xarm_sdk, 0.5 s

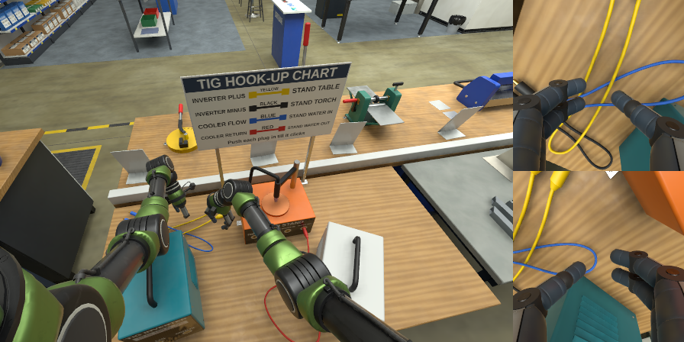R 553 237 161, -7 7 -99, -22 -97 -5, 26, tips 0 -22 145, 12 21 146, -12 21 146. L 593 413 126, 3 4 -100, -65 -76 -5, 27, tips 0 23 146, 12 -21 146, -12 -22 146. Base. Camera 114 16 978, 66 11 -74, 17 -99 0
right.set_servo_cartesian([553.4, 236.6, 160.7, -176.9, 4.9, -12.7])
right.set_gripper_position(178)
right.move_thumb(0.0, -22.4, 145.4)
right.move_index(11.5, 20.9, 146.1)
right.move_middle(-11.5, 21.2, 146.2)
left.set_servo_cartesian([592.8, 413.1, 126.2, -177.2, 0.2, -40.5])
left.set_gripper_position(181)
left.move_thumb(0.0, 22.5, 145.7)
left.move_index(11.5, -21.4, 146.4)
left.move_middle(-11.5, -21.5, 146.3)
base.move(0.0, 0.0, 0.0)

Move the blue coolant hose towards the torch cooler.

right.set_servo_cartesian([553.5, 232.8, 161.3, -176.8, 5.0, -12.7])
right.move_thumb(0.0, -22.3, 145.5)
right.move_index(11.5, 21.1, 146.1)
right.move_middle(-11.5, 21.3, 146.1)
left.set_servo_cartesian([593.2, 409.7, 127.7, -177.1, 0.3, -40.5])
left.move_thumb(0.0, 22.8, 146.0)
left.move_index(11.5, -20.8, 146.9)
left.move_middle(-11.5, -22.2, 146.7)
base.move(-3.0, 28.4, -0.1)
